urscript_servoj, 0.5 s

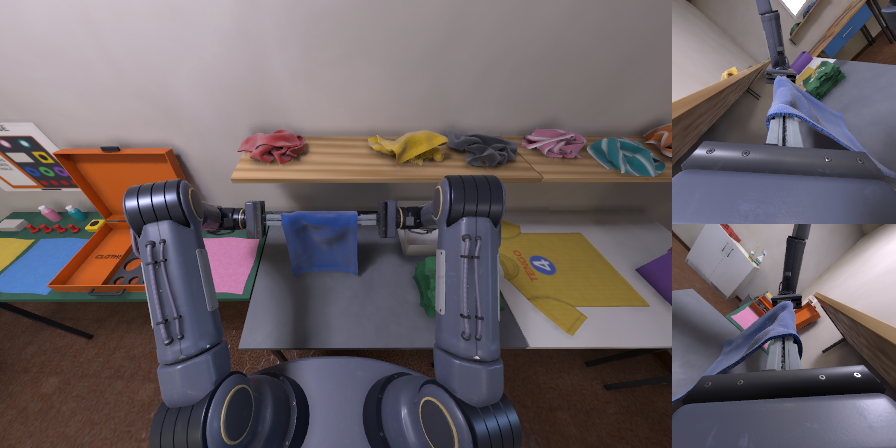R joints -11 55 -34 87 86 100 165, 524 -59 265, -1 100 -4, 59 4 81, 3. L joints 4 51 -28 82 76 104 166, 523 151 264, 1 -100 -4, -59 2 -81, 3. Torso joints 518. Base. Head 0 48. Camera 53 1 771, 67 0 -74, 0 -100 0
servoj([-0.1890, 0.9512, -0.5901, 1.5185, 1.4937, 1.7502, 2.8806]) # right
rq_move(249) # right
servoj([0.0620, 0.8946, -0.4894, 1.4325, 1.3191, 1.8094, 2.9007]) # left
rq_move(247) # left
set_torso([0.518])
set_base([0.000, 0.000, 0.0000])
set_head([0.0019, 0.8368])

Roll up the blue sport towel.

servoj([-0.2473, 0.8569, -0.6519, 1.8300, 1.4109, 1.6857, 2.6740]) # right
rq_move(255) # right
servoj([0.0289, 0.7892, -0.5513, 1.7263, 1.1995, 1.7367, 2.7106]) # left
rq_move(252) # left
set_torso([0.519])
set_head([0.0045, 0.8361])
